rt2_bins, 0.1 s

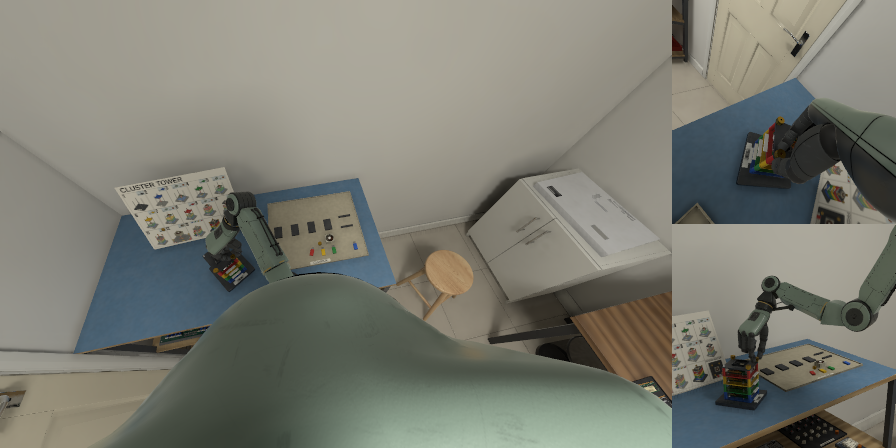R 518 302 159, 1 1 -100, -28 96 1, 5, tips 19 38 149, 21 72 151, 8 52 89, -13 48 80. Base. Camera 100 -13 941, 52 -11 -85, -20 -98 0

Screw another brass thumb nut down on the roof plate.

0 128 128 128 128 128 96 255 129 132 127 129 124 127 128 128 126 128 129 126 128 128 128
